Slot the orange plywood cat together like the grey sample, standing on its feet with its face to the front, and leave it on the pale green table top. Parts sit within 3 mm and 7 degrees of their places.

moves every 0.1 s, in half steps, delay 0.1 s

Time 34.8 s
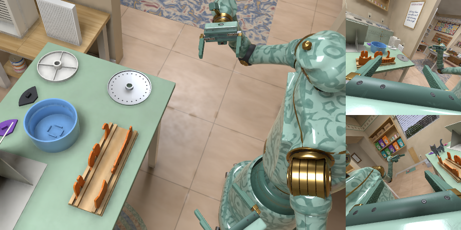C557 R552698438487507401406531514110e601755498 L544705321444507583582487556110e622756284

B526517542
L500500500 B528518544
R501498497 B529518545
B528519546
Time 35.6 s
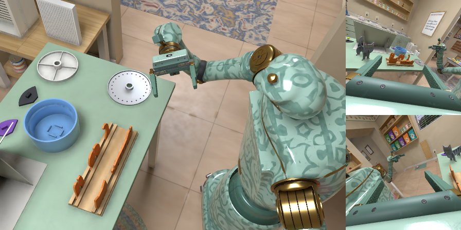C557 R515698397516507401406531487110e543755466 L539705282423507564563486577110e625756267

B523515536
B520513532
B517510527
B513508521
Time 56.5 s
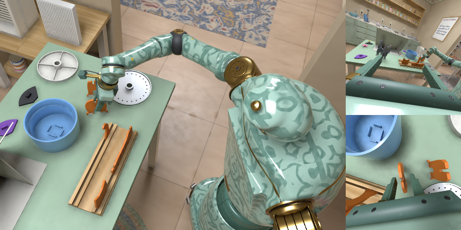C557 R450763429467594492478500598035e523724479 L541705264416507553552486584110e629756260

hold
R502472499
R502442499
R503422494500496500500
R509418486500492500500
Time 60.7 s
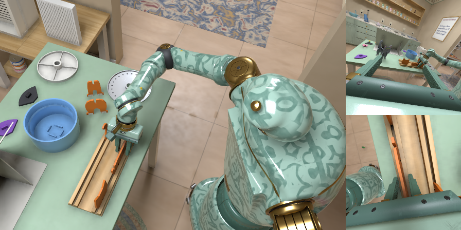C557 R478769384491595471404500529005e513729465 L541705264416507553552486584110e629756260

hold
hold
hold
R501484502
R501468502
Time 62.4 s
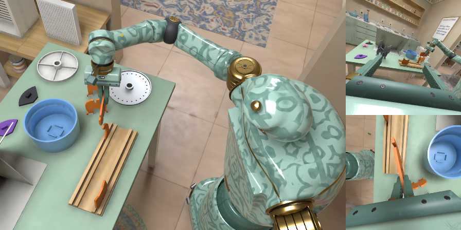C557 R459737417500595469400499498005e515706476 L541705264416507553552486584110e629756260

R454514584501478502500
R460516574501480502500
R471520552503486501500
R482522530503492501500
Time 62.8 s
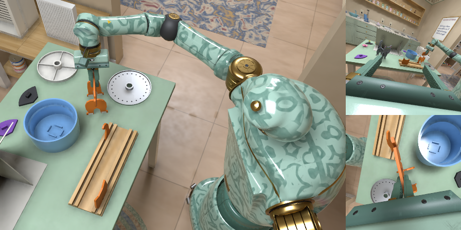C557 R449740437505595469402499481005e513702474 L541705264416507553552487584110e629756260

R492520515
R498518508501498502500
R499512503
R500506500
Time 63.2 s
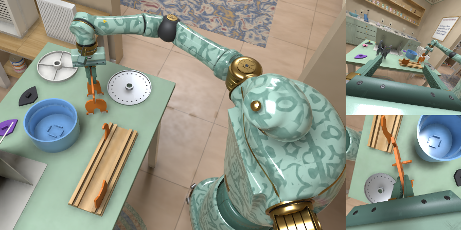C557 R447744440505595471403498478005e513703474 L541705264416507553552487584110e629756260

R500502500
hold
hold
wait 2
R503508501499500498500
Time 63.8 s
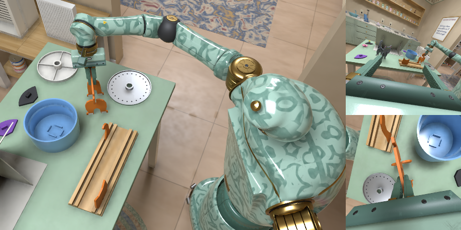C557 R446745440505595471403498478005e513704474 L541705264416507553552486584110e629756260

R503518501
R501524502501500497500
R501524502
R500522500
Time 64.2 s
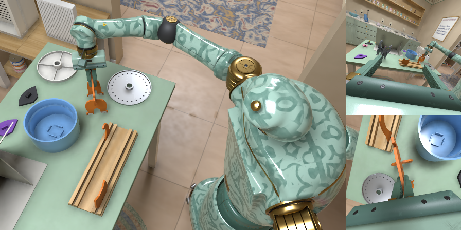C557 R447748440507595470403500478005e513705474 L541705264416507553552486584110e629756260

R500518500
R500512500
hold
hold
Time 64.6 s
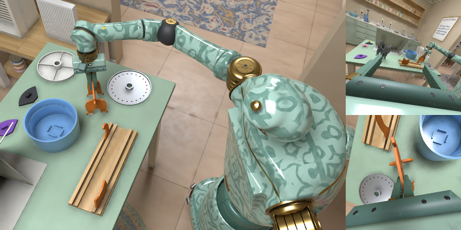C557 R447753440507595471403500478005e513707473 L541705264416507553552486584110e629756260

hold
R501506502
R501512502
R503518501
R503522501
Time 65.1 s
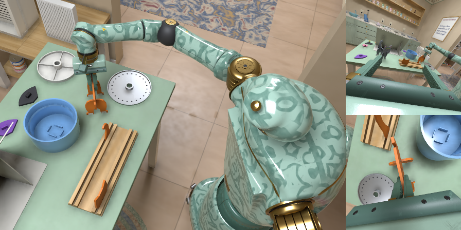C557 R447755440507595471403500478005e513708474 L541705264416507553552486584110e629756260

R500524500
R500522500e501518497
R500514500
R501508502
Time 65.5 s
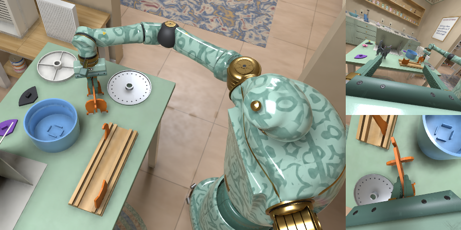C557 R447759440507595471403500478005e513711473 L541705264416507553552486584110e629756260

hold
hold
hold
R502502499500500500530
hold
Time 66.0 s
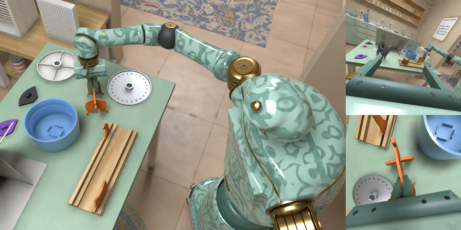C557 R447760440507595470403500478005e513711473 L541705264416507553552486584110e629756260

hold
hold
hold
hold
R500470500
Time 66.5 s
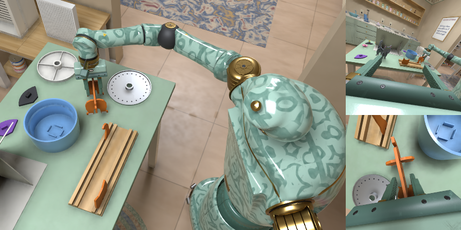C557 R447761440507595470403500478035e513711473 L541705264416507553552486584110e629756260

R502440499
R506424490500504500500
R510426476500510500500
R521444450500520500500
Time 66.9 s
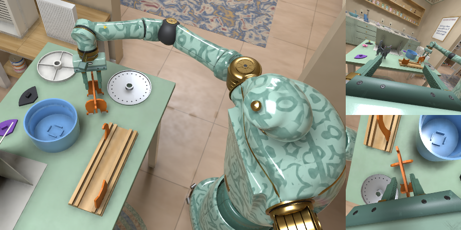C557 R447748439506595470402500480035e513707474 L541705264416507553552487584110e629756260

R533464426497530499500
R541476410497536499500
R542482405497538499500
R539488404497536499500
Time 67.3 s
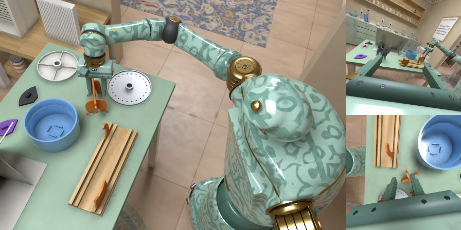C557 R455741422498595469400499503035e515707476 L541705264416507553552486584110e629756260

R539496411497534499500
R529508432498526501500
R519516456498518501500
R511518474497510499500
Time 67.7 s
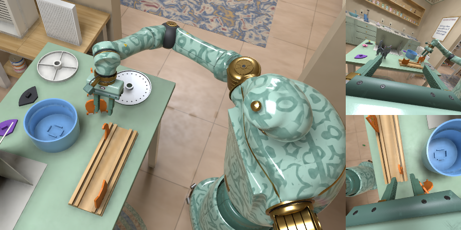C557 R462741405490595470404499527035e513711473 L541705264416507553552486584110e629756260

R508516485499504498500
R505512493500502500500
R503508496
Re501510497
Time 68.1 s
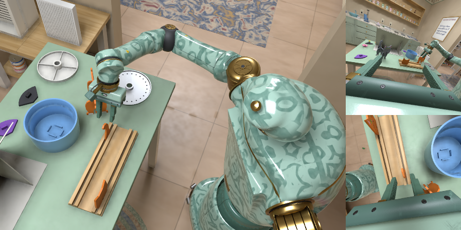C557 R463744403490595469404499529035e513713472 L541705264416507553552486584110e629756260

hold
hold
hold
R501522502
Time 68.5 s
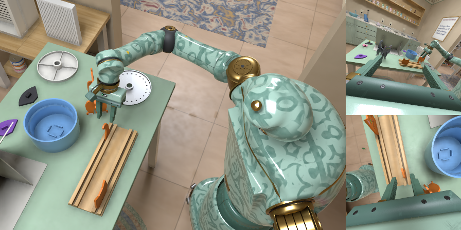C557 R463744403490595469404499529035e513714472 L541705264416507553552486584110e629756260

R501546502
R501560502
R500562500
R500550500
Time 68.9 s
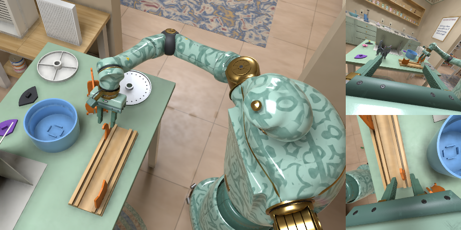C557 R463754403490595469404500529035e514718472 L541705264416507553552486584110e629756260

R500536500
R501520502
R503510501
hold
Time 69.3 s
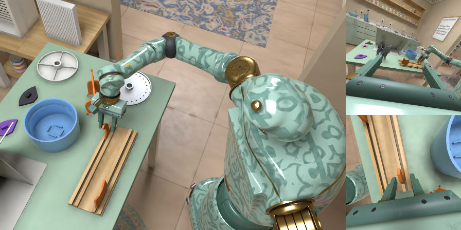C557 R463761403490595469404500529035e516722473 L541705264416507553552486584110e629756260

hold
R500500500
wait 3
R500498500500500500465
hold
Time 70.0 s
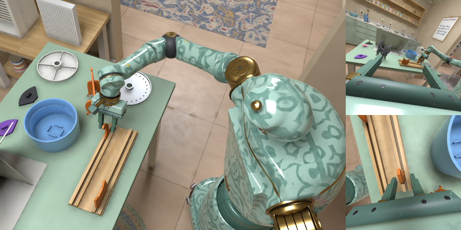C557 R463762403490595469404500529032e516722473 L541705264416507553552486584110e629756260

hold
hold
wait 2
R503484501
R503466501
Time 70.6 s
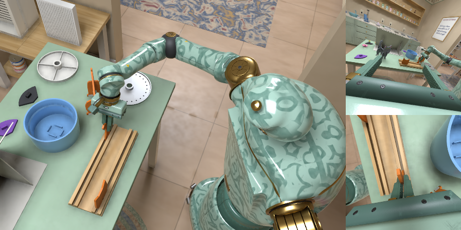C557 R463761403490595469404500529005e516722473 L541705264416507553552486584110e629756260

R499446503500504500500
R497434506500510500500
R492442511500520500500
R491458516499528498500
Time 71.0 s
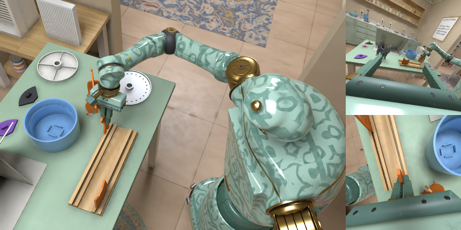C557 R462749404488595470407499537005e514716473 L541705264416507553552487584110e629756260

R486468521500534500500
R485470524500538500500
R485468524500538500500
R486470525500538500500
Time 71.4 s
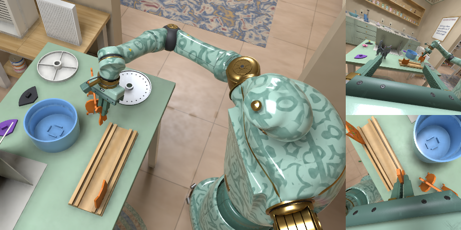C557 R459742409481595474420500560005e515713474 L541705264416507553552486584110e629756260

R486470525502538499500
R487470523503538501500
R487470523501538502500
R487470523500538500500
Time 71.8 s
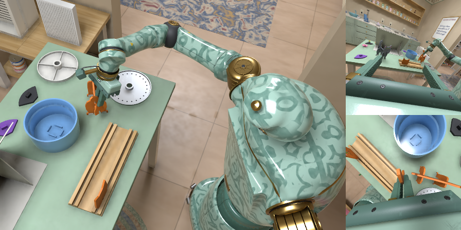C557 R456736413475595480438500578005e515711475 L541705264416507553552486584110e629756260

R488470524500538500500
R488472524500536500500
R489482522500534500500
R490496519500530500500
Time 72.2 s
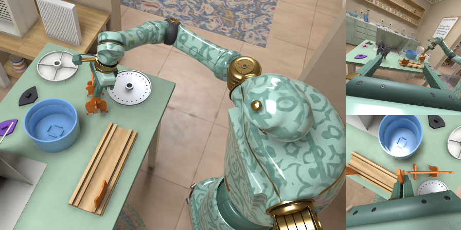C557 R453730419470595489465500594005e514707475 L541705264416507553552487584110e629756260

R492510515503522501500
R497518511503514501500
R498520505500508500500e503518501
R499520503
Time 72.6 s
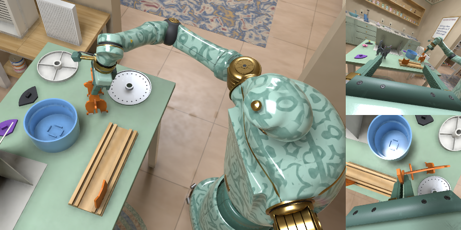C557 R452733422469595493477499597005e514709475 L541705264416507553552486584110e629756260

R501514502500502500500
R501508502
hold
hold
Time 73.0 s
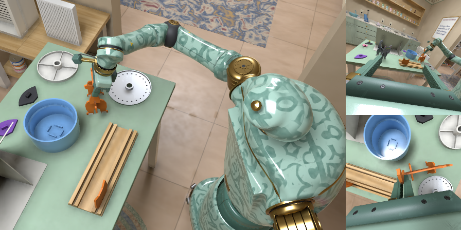C557 R452736422469595493478499598005e515710475 L541705264416507553552486584110e629756260

hold
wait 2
R500510500
R501522502
R501526502
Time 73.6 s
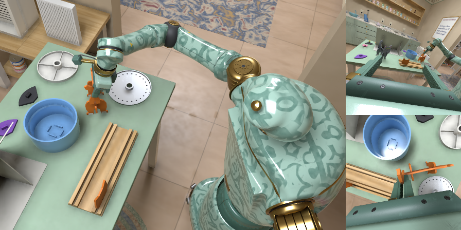C557 R452738422469595493478499598005e515712475 L541705264416507553552486584110e629756260

R503522501
R502514499
R500506500
hold
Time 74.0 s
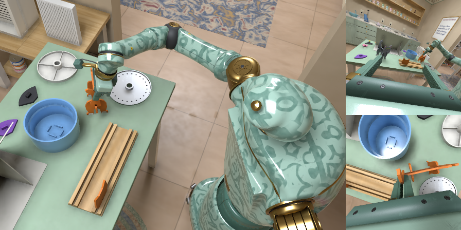C557 R452742422469595493478499598005e516713475 L541705264416507553552486584110e629756260

hold
hold
R503506501
R503514501
R503520501
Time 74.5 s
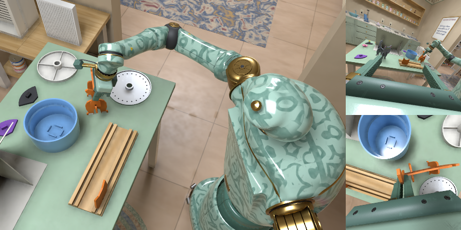C557 R452742422469595493478499598005e516714476 L541705264416507553552486584110e629756260

R500522500
R500518500
R500510500
R501504502
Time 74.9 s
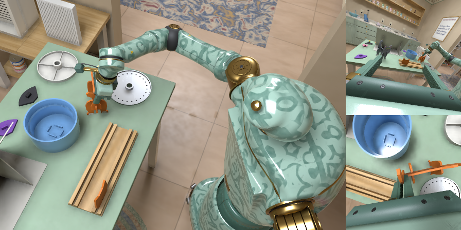C557 R452747422469595493478500598005e517716476 L541705264416507553552486584110e629756260

hold
hold
hold
hold
R502500499500500500530
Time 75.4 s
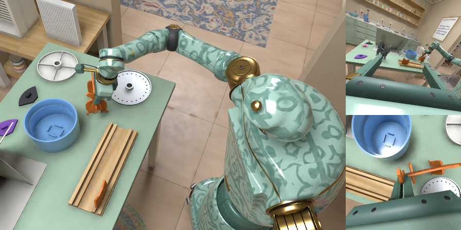C557 R452747422468595493478500598005e517716476 L541705264416507553552486584110e629756260

hold
hold
hold
hold
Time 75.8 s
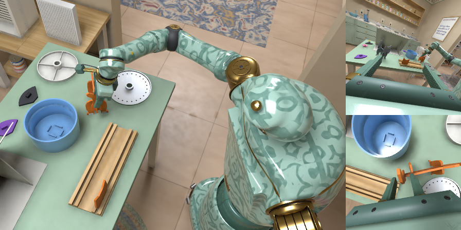C557 R452748422468595493478500598035e517716476 L541705264416507553552486584110e629756260

hold
R500470500
R500438500
R503418496500498500500
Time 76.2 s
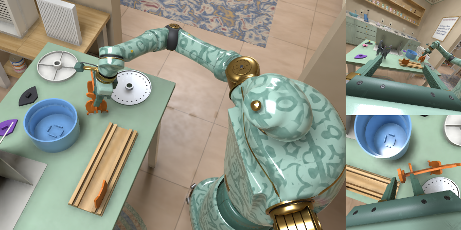C557 R452741422468595493478500598035e516713476 L541705264416507553552486584110e629756260

R504414486500494500500
R507432462500486500500
R510458438500476500500
R512490416498468501500
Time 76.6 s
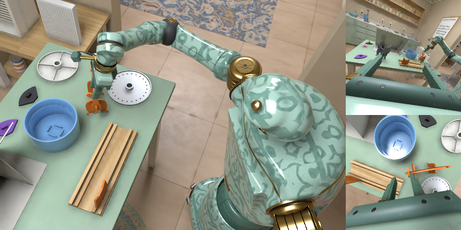C557 R453728416469595491470499596035e513706473 L541705264416507553552487584110e629756260

R515514406498464501500
R517526400498462501500e469526451
R517528400498462501500
R517530400498462501500
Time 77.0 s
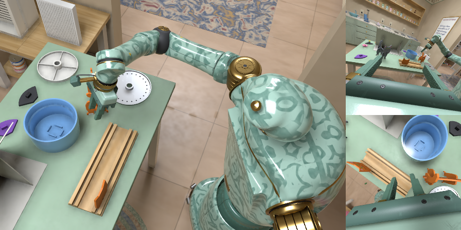C557 R456732393473594481443500582035e504709461 L541705264416507553552486584110e629756260

R517530400499462503500
R519530399498462501500
R519530399498462501500
R519530399496462502500
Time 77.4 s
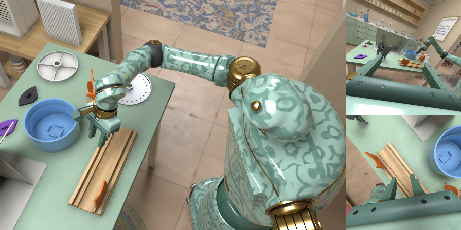C557 R460738371479594474422500562035e499713447 L541705264416507553552487584110e629756260

R518530402496462502500e486524431
R518530406498462501500e490522430
R517528414498466501500e494520433
R514526433498474501500e496514450
